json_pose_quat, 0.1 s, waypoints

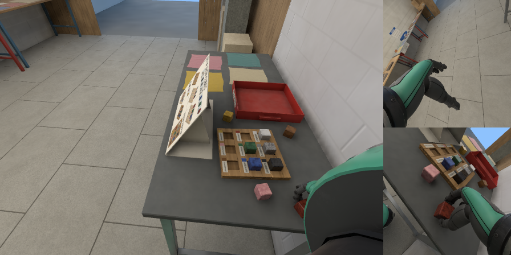R 149 -469 25, -2 2 -100, 99 -12 -2, 38, tips 15 15 125, 24 68 126, 7 68 125, -10 40 66, -22 39 59. L 431 444 352, 0 0 -100, -100 0 0, 96, tips 15 12 123, 21 -106 124, 4 -106 125, -13 -107 122, -28 -104 102. Base. Head -25 42. Camera 91 -35 593, 65 -31 -69, -42 -91 1
{"right": {"position": [0.149, -0.469, 0.025], "rotation": [0.011, -0.747, -0.665, 0.001], "gripper": 0.038, "thumb": [0.015, 0.015, 0.125], "index": [0.024, 0.068, 0.126], "middle": [0.007, 0.068, 0.125], "ring": [-0.010, 0.040, 0.066], "little": [-0.022, 0.039, 0.059]}, "left": {"position": [0.431, 0.444, 0.352], "rotation": [0.000, 0.707, -0.708, 0.000], "gripper": 0.096, "thumb": [0.015, 0.012, 0.123], "index": [0.021, -0.106, 0.124], "middle": [0.004, -0.106, 0.125], "ring": [-0.013, -0.107, 0.122], "little": [-0.028, -0.104, 0.102]}, "base": [0.000, 0.000, 0.000], "head": [-0.437, 0.733]}

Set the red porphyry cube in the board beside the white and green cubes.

{"right": {"position": [0.149, -0.469, 0.024], "rotation": [0.009, -0.752, -0.660, 0.000], "gripper": 0.022, "thumb": [0.016, 0.028, 0.124], "index": [0.023, 0.062, 0.125], "middle": [0.007, 0.065, 0.125], "ring": [-0.010, 0.040, 0.065], "little": [-0.021, 0.039, 0.059]}, "left": {"position": [0.431, 0.444, 0.351]}, "head": [-0.446, 0.733]}
